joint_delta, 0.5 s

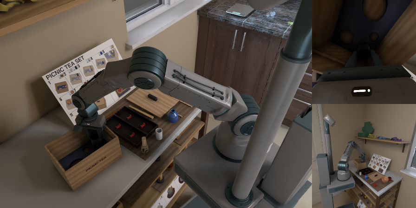R joints -59 50 -27 89 29 47 70, 493 378 69, 1 1 -100, 76 65 1, 41. Torso joints 596. Base. Camera -226 583 892, 59 -44 -68, -62 -78 -3

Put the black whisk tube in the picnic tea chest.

R502505503499502496499510 B500500500
